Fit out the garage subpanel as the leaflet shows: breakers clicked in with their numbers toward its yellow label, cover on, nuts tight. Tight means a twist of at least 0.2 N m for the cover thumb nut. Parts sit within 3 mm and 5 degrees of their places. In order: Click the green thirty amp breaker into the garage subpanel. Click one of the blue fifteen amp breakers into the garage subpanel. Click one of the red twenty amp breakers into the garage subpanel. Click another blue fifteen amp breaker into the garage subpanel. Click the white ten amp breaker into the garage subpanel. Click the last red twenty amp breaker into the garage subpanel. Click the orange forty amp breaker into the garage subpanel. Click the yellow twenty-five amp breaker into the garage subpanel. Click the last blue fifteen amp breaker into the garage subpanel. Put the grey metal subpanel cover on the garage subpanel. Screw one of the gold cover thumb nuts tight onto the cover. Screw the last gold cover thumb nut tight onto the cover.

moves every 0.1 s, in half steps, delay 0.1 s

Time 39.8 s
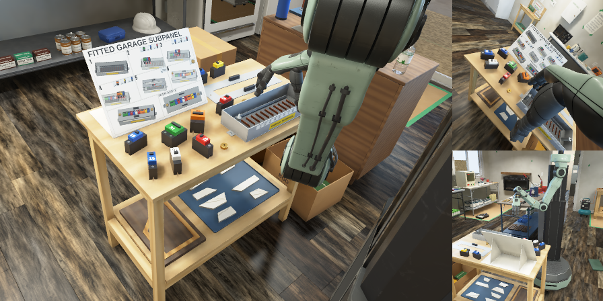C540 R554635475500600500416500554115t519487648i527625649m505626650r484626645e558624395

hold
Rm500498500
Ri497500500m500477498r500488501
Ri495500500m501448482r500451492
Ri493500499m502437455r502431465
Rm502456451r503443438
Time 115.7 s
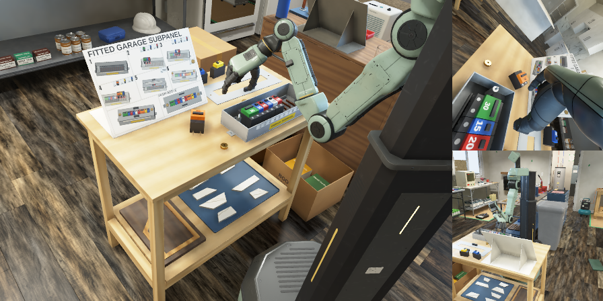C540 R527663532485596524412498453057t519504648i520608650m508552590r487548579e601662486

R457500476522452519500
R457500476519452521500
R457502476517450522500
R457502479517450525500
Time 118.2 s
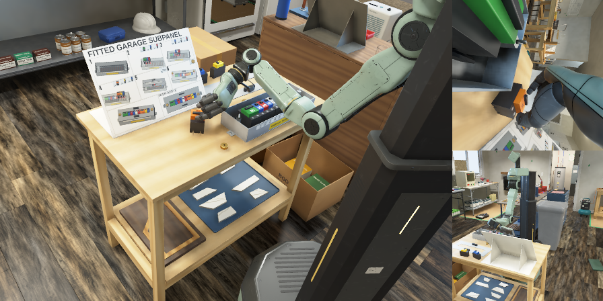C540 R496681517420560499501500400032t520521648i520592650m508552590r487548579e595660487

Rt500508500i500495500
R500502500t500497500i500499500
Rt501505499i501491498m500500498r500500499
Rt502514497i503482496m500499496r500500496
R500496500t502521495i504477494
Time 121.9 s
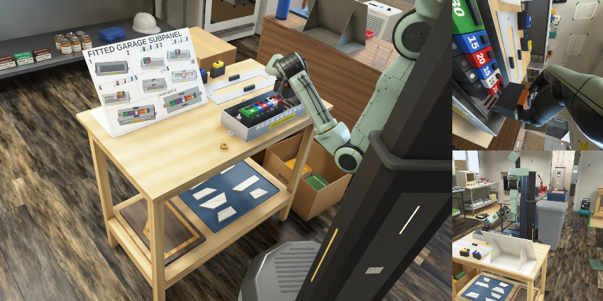C540 R576661556560560553434501575022t520527648i520584650m508554576r487552567e619670460

hold
R497504499502500499500
R496512501
R497522499502500499500
R500532500
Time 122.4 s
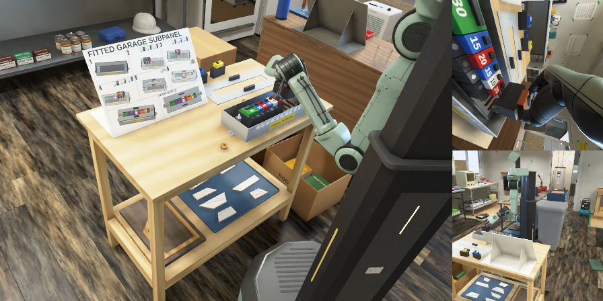C540 R575662556560560553434500575022t520527648i520584650m508554576r487552567e620670460

R500536500
R499538498
R498538497500500500500
R498538497
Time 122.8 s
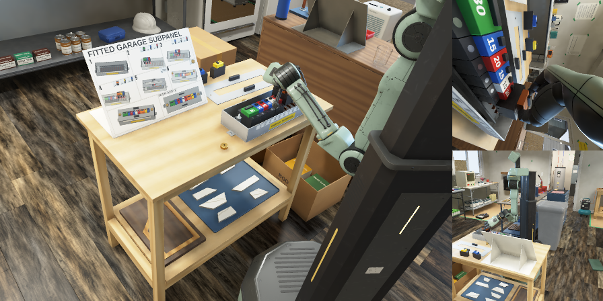C540 R575670556561559553434500575022t520527648i520584650m508554576r487552567e623670457

R499532498
R501526497
R501524497501500502500
R502524496502500503500
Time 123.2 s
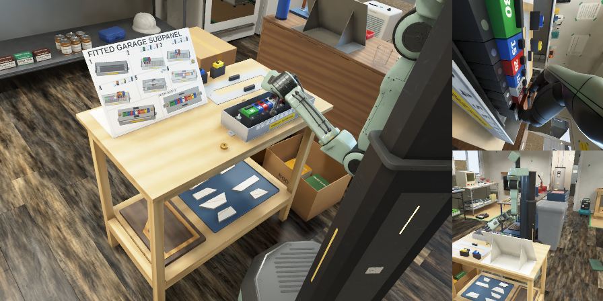C540 R575678556561559553434500575022t520527648i520584650m508554576r487552567e626670454

R504522495505500504500
R505528494502500503500
hold
R504524499497498499500
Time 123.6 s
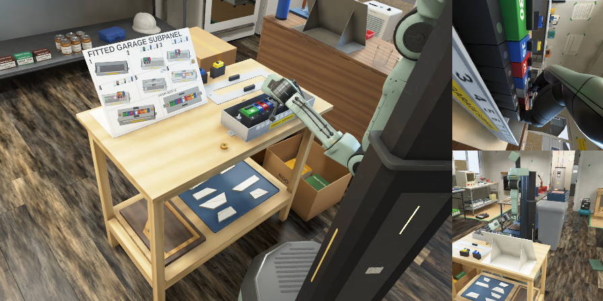C540 R575680555559559555434495575021t515529648i520585650m508554576r487552567e628670453

R504522499
hold
Rt505515497i503481496
R504516502493500497500t502505499i501494499
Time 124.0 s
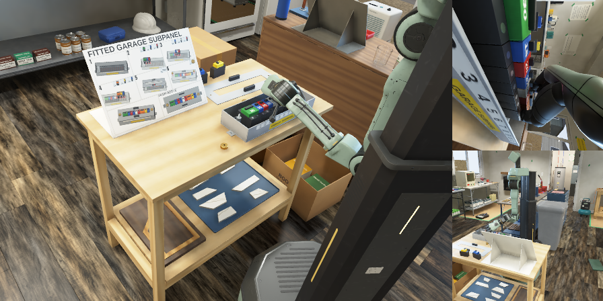C540 R575680555559558556434494575021t514529647i519585650m508554576r487552567e629670452

R502508503492500496500t500499500i500501500
R501502504492500496500
R501496504492500496500i500501500
R501482504t499500500i500501500
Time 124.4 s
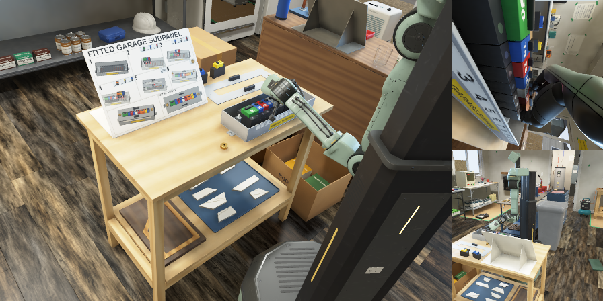C540 R575680555560559554434498575024t515526648i519587650m508554576r487552567e627670454

R497466507499496498500t499498500i500503500
R484450516500486500500t501493500i500506500m500499504r500498503
R470442528500476500500t503489500i500509500m500499508r500497507
R453444544502464499500t504488501i500511500m500498509r500497508
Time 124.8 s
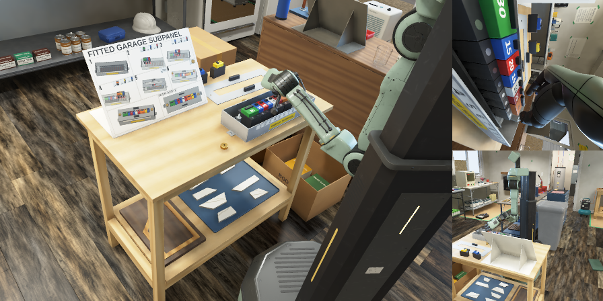C540 R573673557558559556430500572029t514524648i519590650m508553577r487551568e625670456

R440452558502452499500t503489501i500511500m500500507r500499507
R437464564502448499500t502489500i500511500m499500505r500500505
R439472563502448499500t501492500r500500503
R442478561500450500500t501495500
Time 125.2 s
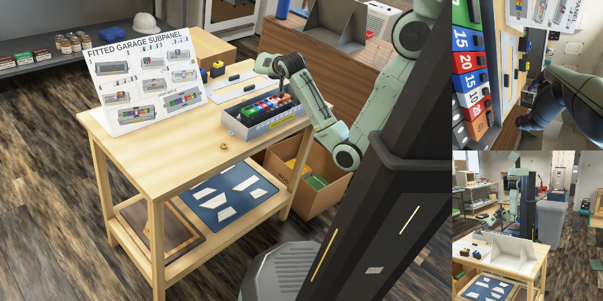C540 R558662571534558574409501541052t519507649i519606650m508552588r487549578e616669466

R442480561501450502500m500501501r500500501
R444484563501450502500
R442484564501450502500
R443484566501450502500
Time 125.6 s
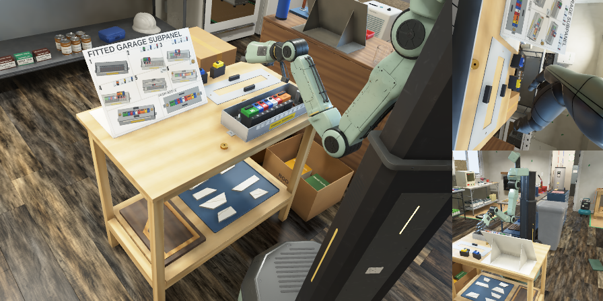C540 R546658584508557582400501509057t519504649i519608650m508553589r487549579e611667476

R442486568501448502500
R439486571501446502500
R443488566501452502500
R452492557501458502500
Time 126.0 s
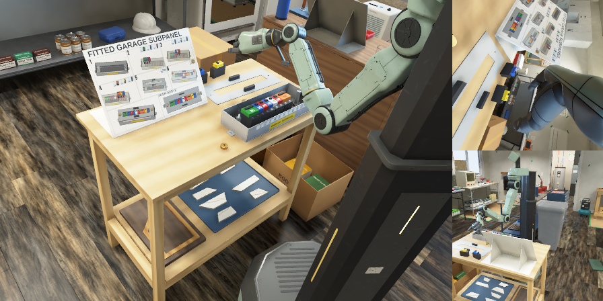C540 R531654598476556579404501471057t519504649i519608650m508553589r487549580e605659497

R456494552500462500500
R458494545498464501500
R463498542498468501500
R467500540500472500500
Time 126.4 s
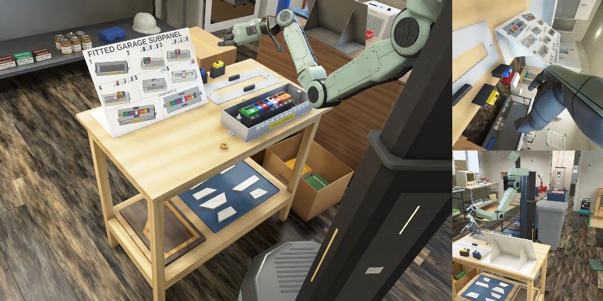C540 R519652611451555568419500441057t519504649i519608650m508553589r487549580e600643519

R470504535500474500500
R473510531500478500500
R480512521500484500500
R492510510500492500500
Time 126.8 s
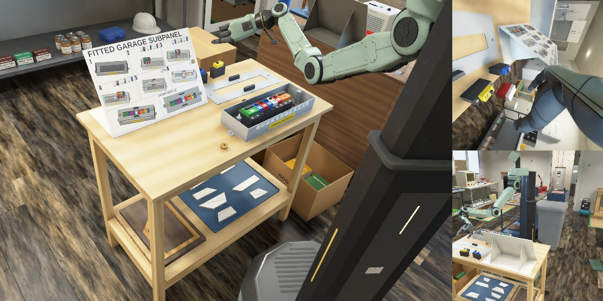C540 R512653618440555559430501428057t519504649i519608650m508553589r487549580e596632529

R499510503
hold
hold
hold
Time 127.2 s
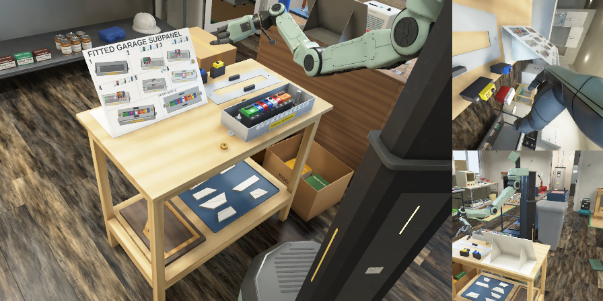C540 R511655619438555557433501426057t519504649i519608650m508553589r487549580e596629532

hold
R500506500e500506500
R502520499e500520500
R500534500e500534500
R500544500e500542500
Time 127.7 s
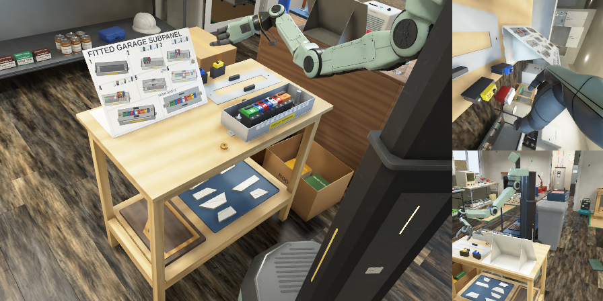C540 R511657619438555557433501426057t519504649i519608650m508553589r487549580e596631532

R500544500e500542500
R500536500e501538502
R500522500e501530502
hold
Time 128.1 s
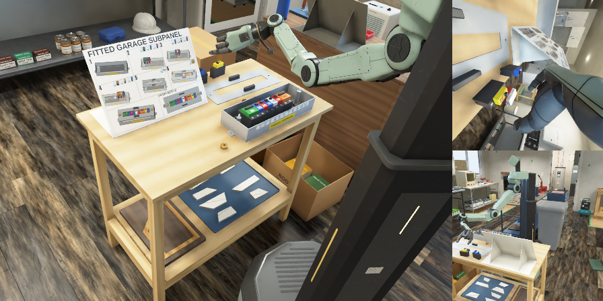C540 R511667619438555557433500426057t519504649i519608650m508553589r487549580e596640532

hold
hold
hold
R502520499498500501500t500502500i500498500
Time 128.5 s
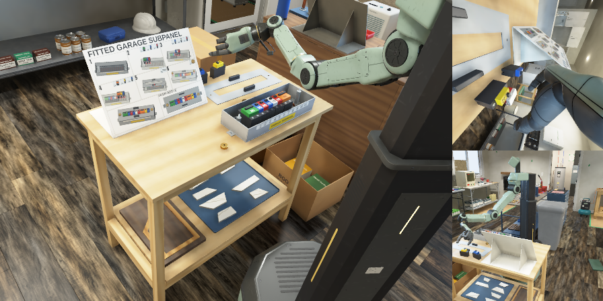C540 R511667619438555557433501426057t519504649i519608650m508553589r487549580e596641532

R502540499t500505500i500494500
R503550501t500508500i500491500
R503550501t500510500i500490500
R502544499t500511500i500490500
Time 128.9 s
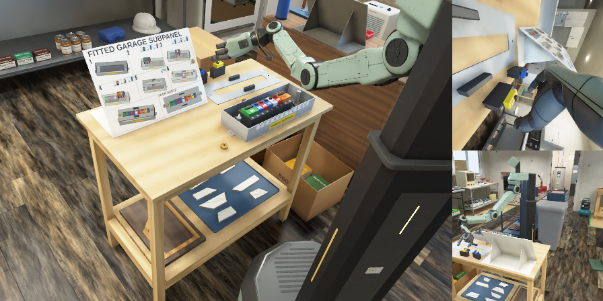C540 R511675619438555556433500426049t519509649i519602650m508553589r487549580e596642531

R500534500t500511500i500490500
R500522500t500510500i500489500
R500512500t500509500i501489500
R500506500500502500500t500509500i500495500
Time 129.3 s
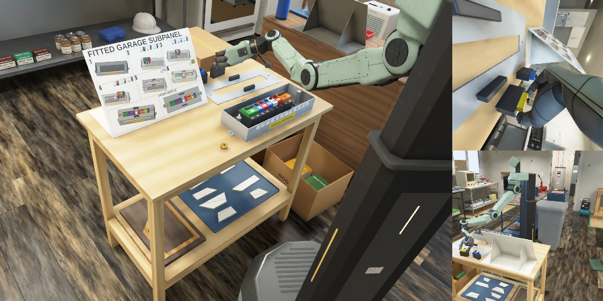C540 R511683619438555556433500426027t519523649i520587650m508553589r487549580e596642531

Rt500499500i500499500
Rt501506498i501491498m500500498r500500498
Rt502515496i503482495m500500496r500500496
R500498500t502520495i503478494
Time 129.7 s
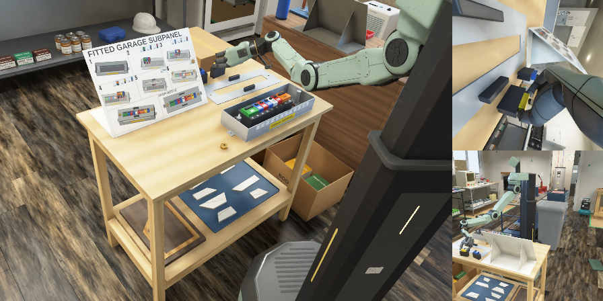C540 R511683619438554557432500427023t519526648i520584650m508553588r487549578e596642531

R505482497500502500500i503480495m500500496r500500497
R510466490500506500500t502522495i503479495m500500496r500500497
R519464482500512500500m500500496r500500497
R525472476500518500500m500500496r500500497
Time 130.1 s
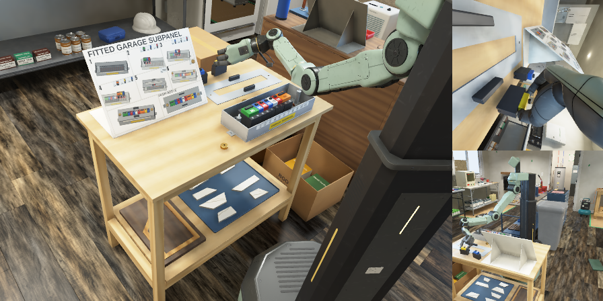C540 R514678617441555560429500430022t520526648i521583650m508553582r487549573e598648526

R526476475501520502500m500500496r500501497
R526478475501520502500
R532480469500524500500m500501497r500501497
R538480464500528500500
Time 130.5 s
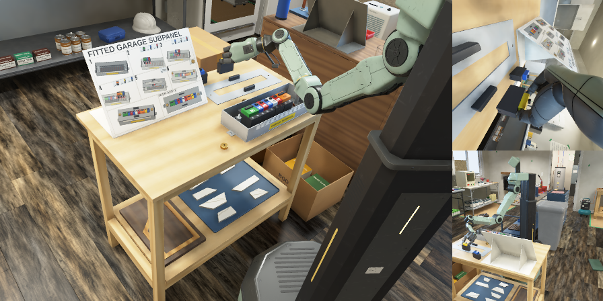C540 R520673612450555567419500441022t520526648i521583650m508553578r487550570e601657518

R541480460501528502500
R542482459501532502500m500500499r500502498
R549484455500536500500
R554482451500540500500
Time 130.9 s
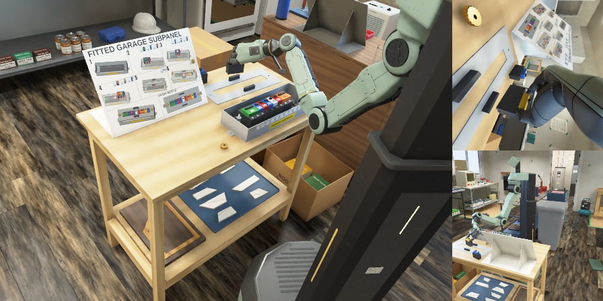C540 R532669602470555578406499465023t520526648i521583650m508554576r487552567e607671499

R561480444500546500500
R566478438500552500500
R571480437502554499500
R570482440501552497500
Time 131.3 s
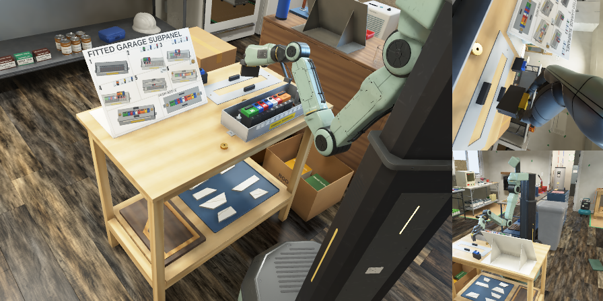C540 R548664589501555584400499502023t520526648i521583650m508554576r487552567e611678481

R571482442499552498500
R571482442500554500500
R571484442502554499500
R571486442501556497500
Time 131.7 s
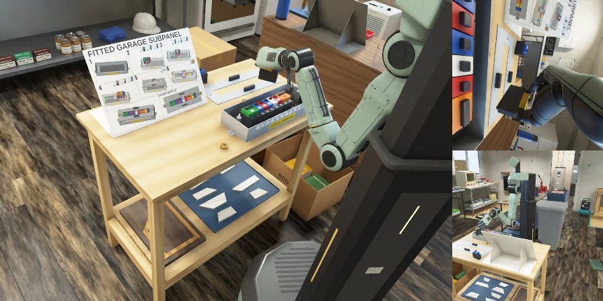C540 R563661577529555578407498536023t520526648i521583650m508554576r487552567e614681472

R568490447499552498500
R561496454499546498500
R548504465498538497500
R534510475498528497500
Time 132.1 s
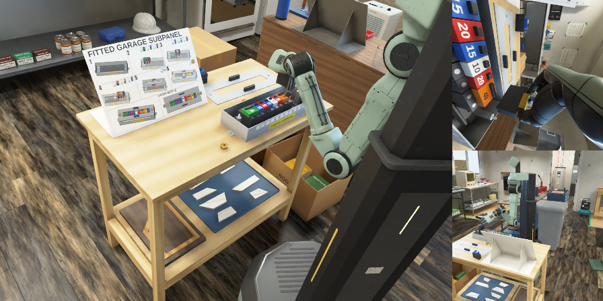C540 R580659565557555561428498569023t520526648i521583650m508554576r487552567e615682465

R519514485499516498500
R507514493499508498500
R502510499
hold
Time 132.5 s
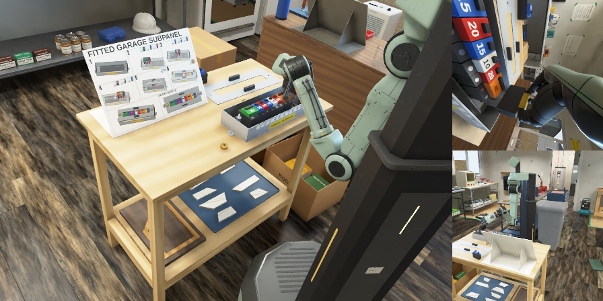C540 R583661562562555556433499575023t520526648i521583650m508554576r487552567e616682464

hold
hold
R498506501501500497500
R497514502
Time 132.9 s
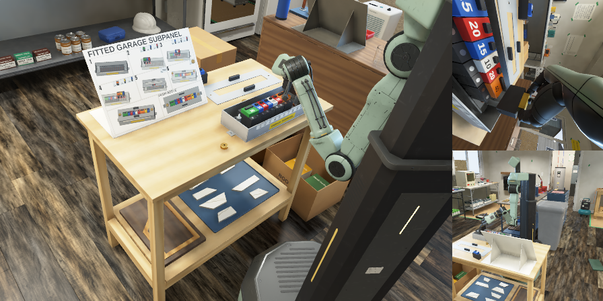C540 R583662562562555556434499575023t520526648i521583650m508554576r487552567e616682464

R497522502
R500530500
R500536500
R499540498
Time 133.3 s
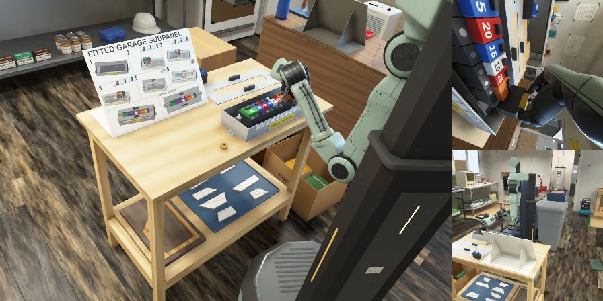C540 R583669563563554556434500575023t520526648i521583650m508554576r487552567e619682461

R499540498
R499538498
R499532498
R499526498
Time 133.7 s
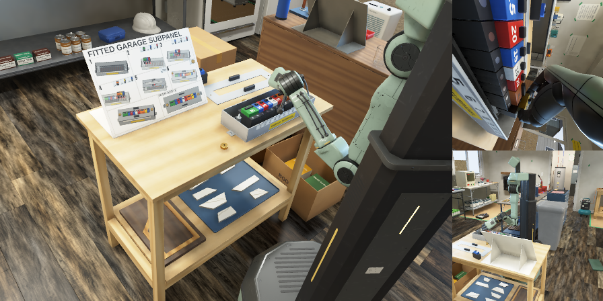C540 R582676563563554556434500575023t520526648i521583650m508554576r487552567e622683458

R501526497501500502500
R502524496504500502500
R504524495503500505500
R505530494502500503500t506521495
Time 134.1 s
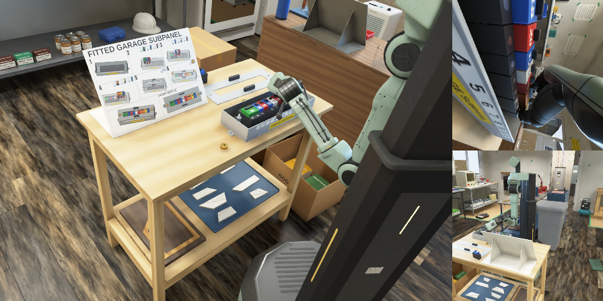C540 R582680562562553557434496575022t517527648i520584650m508554576r487552567e625683455

R505528497t505520496i504478494
hold
hold
R504518502t504509499i502488498
R502512503491500497500t501500500i500499500
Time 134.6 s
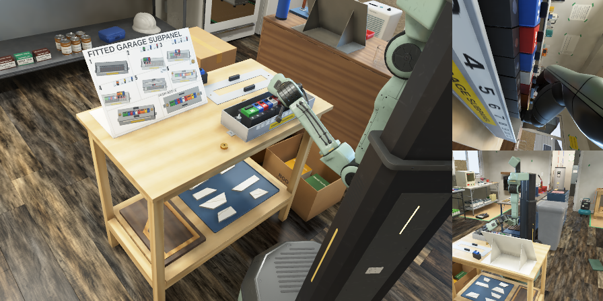C540 R582681561561553559434493575021t514529647i520585650m508554576r487552567e627682453

R501506504t500499500i500501500
R501498504492500496500
R501486504t500500499i500501500
R495468506496500501500i500501500
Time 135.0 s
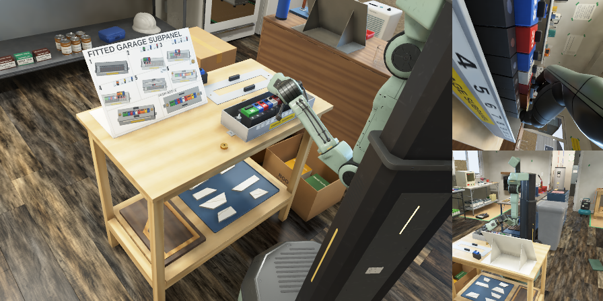C540 R582680562563554556434498575025t515526648i519587650m508554576r487552567e625683456

R476450511495500506500t500496500i500505500m500500501r500500501
R455442519490502510500t502491501i500508500m500499506r500498505
R432454527486504515500t503488501i500510500m500498509r500498506
R416466536484506518500t503492501i500507500m500499509r500499506
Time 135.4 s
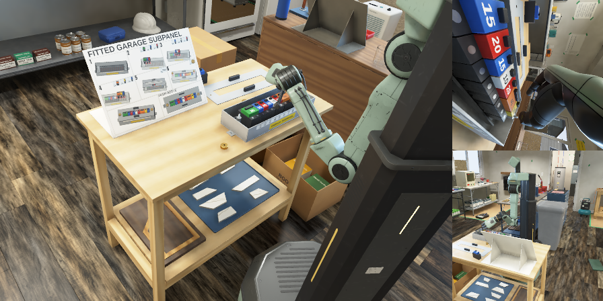C540 R577671564560559554434499575031t515522648i519592650m508553578r487551569e616682464

R406472540481506522500t502496501m500500507r500499506
R398476543479506526500r500499506
R395482545478506527500t501499500m500500502r500499504
R393486546479506529500m500500501r500499502
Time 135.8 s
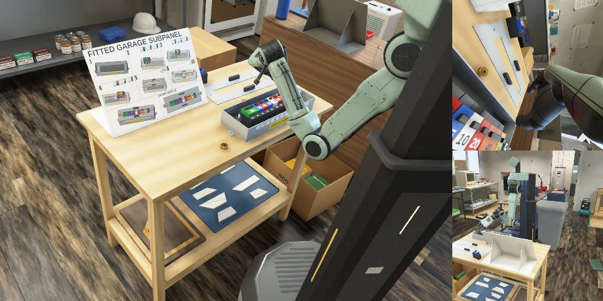C540 R553665573550577539439499579042t519514649i519599650m508552588r487549578e591672487

R392490547479506529500
R393494546480506531500r500500501
R393494546483506531500
R393496546483506531500
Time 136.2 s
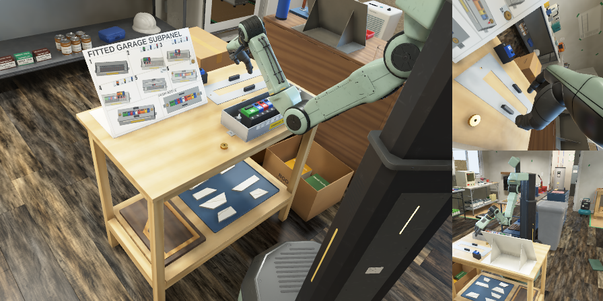C540 R531664582537590525443501582043t519513649i519599650m508552589r487548579e580662498

R393500546481506532500
R395502548481506532500
R404504544484504530500
R414508537488504528500
